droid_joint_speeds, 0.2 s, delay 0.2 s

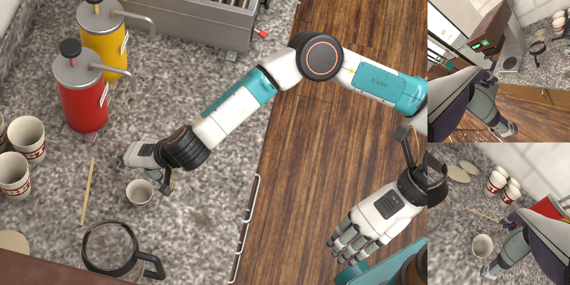R joints -51 139 29 70 89 -56 81, 658 -474 104, 0 0 -100, 59 -81 0, 93, tips 15 -10 122, 21 103 119, 4 105 123, -13 105 119, -28 102 98. L joints 142 15 -86 88 99 -97 74, 448 -50 432, 0 0 -100, -100 0 0, 93, tips 15 10 122, 21 -103 119, 4 -105 123, -13 -106 119, -28 -102 98. Torso joints 354. Camera 966 190 1556, -30 -40 -87, -86 51 6

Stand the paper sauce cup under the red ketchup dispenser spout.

[-0.09, 0.03, 0.01, -0.06, 0.00, 0.05, 0.02, 0.00, 0.000, 0.020, 0.005, 0.000, -0.010, 0.005, 0.000, -0.005, 0.000, 0.000, -0.010, 0.000, 0.000, -0.005, 0.005, 0.00, 0.00, 0.00, 0.00, 0.00, 0.00, 0.00, 0.00, 0.000, 0.000, 0.000, 0.000, 0.000, 0.000, 0.000, 0.000, 0.000, 0.000, 0.000, 0.000, 0.000, 0.000, 0.000, 0.000]
